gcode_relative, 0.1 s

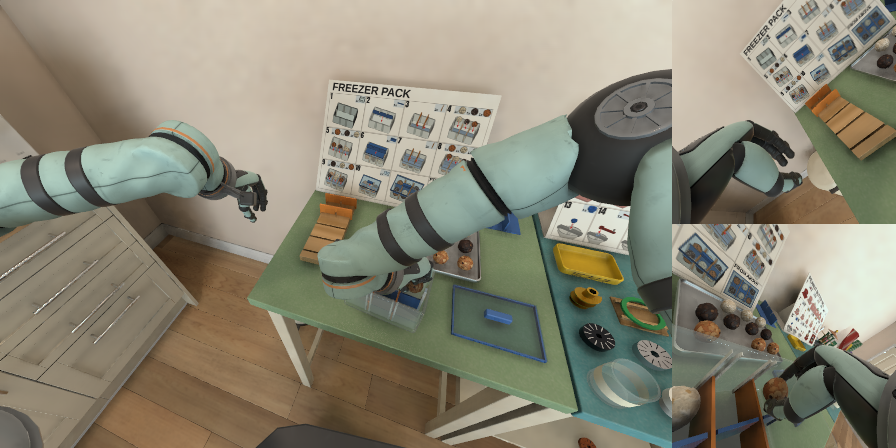R 431 -70 58, 13 -24 -96, 47 -84 28, 15, tips 12 21 105, 13 60 105, 5 37 56. L 478 250 153, 0 0 -100, -100 -1 0, 18, tips 12 -24 105, 20 -55 105, 5 -54 105. Base. Camera 149 19 499, 67 15 -72, 19 -98 -2

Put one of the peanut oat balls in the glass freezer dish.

T1 G91 G1 X0.2 Y0.0 Z0.8 A0.0 B0.0 C0.0 S13.5
T1 M100 (thumb) 0.0 -1.9 0.0
T1 M100 (index) -0.8 1.8 0.2
T2 G91 G1 X0.0 Y0.0 Z0.0 A0.0 B0.0 C0.0 S18.2
